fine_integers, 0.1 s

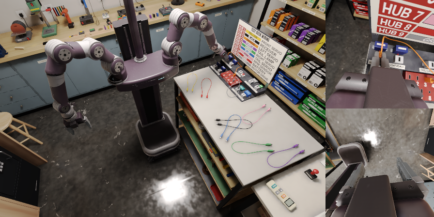R 238 -501 119, 0 0 -100, 0 -100 0, 94. L -19 704 83, 0 69 -72, 100 0 0, 8. Base. Camera 968 -181 978, -61 17 -78, 36 93 -8
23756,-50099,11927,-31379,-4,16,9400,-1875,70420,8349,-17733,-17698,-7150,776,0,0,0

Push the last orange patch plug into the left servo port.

23736,-49892,12084,-31391,-2,15,9400,-1906,70523,8293,-17880,-17878,-6935,0,12,1,0
